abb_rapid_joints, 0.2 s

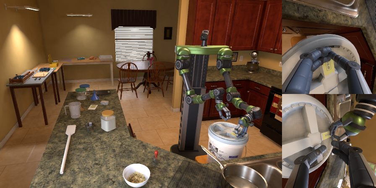R joints -30 23 103 -2 -115 8, 624 63 1111, 74 27 -62, 58 21 79, 13, tips 0 -16 145, 12 14 147, -12 15 147. L joints 4 39 57 65 -81 86, 758 109 1028, 28 -39 -88, 5 -91 42, 0, tips 0 7 144, 12 -5 146, -12 -1 142. Torso joints 720. Base. Camera 2052 -714 1859, -94 3 -35, 3 100 1
T_ROB_R: MoveAbsJ [-29.6,23.3,103.1,-2.2,-114.5,8.2], vmax, fine, tool0;
T_ROB_R: g_MoveTo 12.8;
T_ROB_R: Set_thumb [0.0,-15.6,145.3];
T_ROB_R: Set_index [11.5,14.1,146.9];
T_ROB_R: Set_middle [-11.5,14.5,146.8];
T_ROB_L: MoveAbsJ [3.6,39.3,56.8,64.9,-81.3,85.6], vmax, fine, tool0;
T_ROB_L: g_MoveTo 0.0;
T_ROB_L: Set_thumb [0.0,6.8,143.6];
T_ROB_L: Set_index [11.5,-4.9,145.6];
T_ROB_L: Set_middle [-11.5,-1.2,142.5];
Set_torso [719.7];
Set_base [0.0,0.0,0.0];

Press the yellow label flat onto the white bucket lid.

T_ROB_R: MoveAbsJ [-28.5,22.1,104.5,0.2,-113.9,11.1], vmax, fine, tool0;
T_ROB_R: g_MoveTo 31.1;
T_ROB_R: Set_thumb [0.0,-27.6,145.3];
T_ROB_R: Set_index [11.5,27.1,146.9];
T_ROB_R: Set_middle [-11.5,26.5,146.8];
T_ROB_L: MoveAbsJ [3.6,39.7,57.3,64.7,-81.4,86.1], vmax, fine, tool0;
T_ROB_L: g_MoveTo 8.9;
T_ROB_L: Set_thumb [0.0,16.8,145.5];
T_ROB_L: Set_index [11.5,-13.9,147.6];
T_ROB_L: Set_middle [-11.5,-18.2,147.5];
Set_base [0.0,0.1,0.0];
